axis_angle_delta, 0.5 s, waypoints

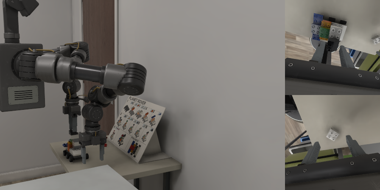R 299 -283 72, 0 0 -100, 100 -6 0, 71. L 299 -60 159, 1 0 -100, -7 -100 0, 39. Base. Camera -253 -1456 571, 56 81 -16, 82 -57 1

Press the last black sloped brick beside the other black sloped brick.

right position: 0.0 0.0 0.0; rotation: -0.64 0.77 -0.01 0.8
left position: 9.2 6.0 1.1; rotation: -0.37 0.88 -0.29 0.1; gripper: 4.8
base: 0.1 0.0 0.0
